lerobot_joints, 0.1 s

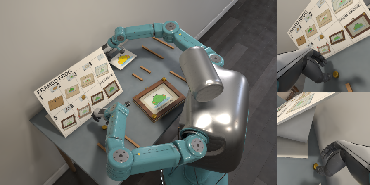R joints 110 35 -103 60 104 -43 -7, 727 -236 78, 6 4 -100, 88 47 7, 35, tips 14 22 124, 24 71 125, 7 72 126. L joints 125 41 -115 118 56 -62 83, 561 145 78, 7 0 -100, -99 11 -7, 34, tips 15 -22 124, 24 -71 125, 7 -71 125. Torso joints 190. Base. Camera 150 722 1234, 21 -56 -80, -94 -33 -1
{"right_j1.pos": 110.0, "right_j2.pos": 35.4, "right_j3.pos": -103.3, "right_j4.pos": 60.4, "right_j5.pos": 103.7, "right_j6.pos": -43.4, "right_j7.pos": -6.5, "right_grip.pos": 36, "right_thumb_x.pos": 14.4, "right_thumb_y.pos": 21.8, "right_thumb_z.pos": 123.9, "right_index_x.pos": 23.7, "right_index_y.pos": 71.3, "right_index_z.pos": 125.1, "right_middle_x.pos": 7.0, "right_middle_y.pos": 71.6, "right_middle_z.pos": 125.6, "left_j1.pos": 124.5, "left_j2.pos": 41.0, "left_j3.pos": -115.0, "left_j4.pos": 118.3, "left_j5.pos": 56.0, "left_j6.pos": -62.2, "left_j7.pos": 83.4, "left_grip.pos": 36, "left_thumb_x.pos": 15.4, "left_thumb_y.pos": -22.1, "left_thumb_z.pos": 124.5, "left_index_x.pos": 24.2, "left_index_y.pos": -71.4, "left_index_z.pos": 125.3, "left_middle_x.pos": 6.5, "left_middle_y.pos": -71.2, "left_middle_z.pos": 125.5, "t1.pos": 189.8, "forward.pos": 0.0, "left.pos": 0.0, "turn_left.pos": 0.0}

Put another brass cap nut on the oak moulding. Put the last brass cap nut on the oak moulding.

{"right_j1.pos": 107.5, "right_j2.pos": 33.9, "right_j3.pos": -100.9, "right_j4.pos": 56.0, "right_j5.pos": 106.2, "right_j6.pos": -44.1, "right_j7.pos": -12.9, "right_grip.pos": 36, "right_thumb_x.pos": 14.6, "right_thumb_y.pos": 21.9, "right_thumb_z.pos": 123.9, "right_index_x.pos": 23.6, "right_index_y.pos": 71.4, "right_index_z.pos": 125.1, "right_middle_x.pos": 7.0, "right_middle_y.pos": 71.7, "right_middle_z.pos": 125.6, "left_j1.pos": 123.0, "left_j2.pos": 40.8, "left_j3.pos": -115.3, "left_j4.pos": 118.1, "left_j5.pos": 54.1, "left_j6.pos": -61.9, "left_j7.pos": 84.3, "left_grip.pos": 35, "left_thumb_x.pos": 15.9, "left_thumb_y.pos": -22.3, "left_thumb_z.pos": 124.8, "left_index_x.pos": 24.2, "left_index_y.pos": -71.7, "left_index_z.pos": 125.3, "left_middle_x.pos": 6.6, "left_middle_y.pos": -71.1, "left_middle_z.pos": 125.5, "t1.pos": 189.8, "forward.pos": 0.0, "left.pos": 0.0, "turn_left.pos": 0.0}
